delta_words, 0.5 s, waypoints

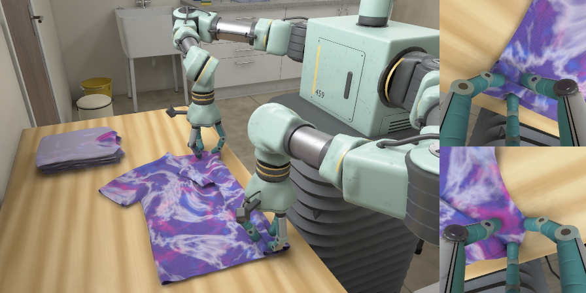R -45 491 862, 0 100 0, 57 0 82, 37, tips 0 -26 146, 23 13 146, -23 13 147. L 92 490 513, 0 100 0, -99 0 15, 26, tips 0 22 146, 18 -11 145, -18 -11 145. Base. Camera 509, 0 49 87, 100 0 0

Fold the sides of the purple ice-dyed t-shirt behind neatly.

R left 4 up 29 near 4 tipaway 0 close 13t500504500i497498500m504498500 L left 4 up 29 near 1 ccw 1 close 6t500499500i499500500m501501500 B500500500
